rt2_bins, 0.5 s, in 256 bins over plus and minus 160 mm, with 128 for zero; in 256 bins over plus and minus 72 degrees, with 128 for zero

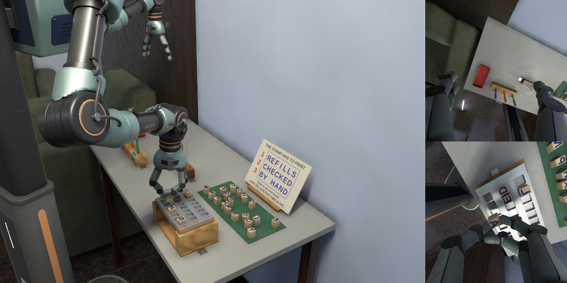R 167 -296 139, -5 4 -100, 71 -70 -7, 2, tips 0 -18 145, 12 13 145, -12 -12 128. L 656 238 375, 0 0 -100, 0 -100 0, 126, tips 0 75 145, 12 -74 147, -12 -74 147. Base. Camera -433 -934 733, 70 56 -44, 62 -78 -1

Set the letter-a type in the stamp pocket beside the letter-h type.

0 126 128 123 128 129 128 255 128 128 128 128 128 128 128 128 128 128 128 128 128 128 128 0 128 128 128 128 128 128 128 128 128 128 128 128
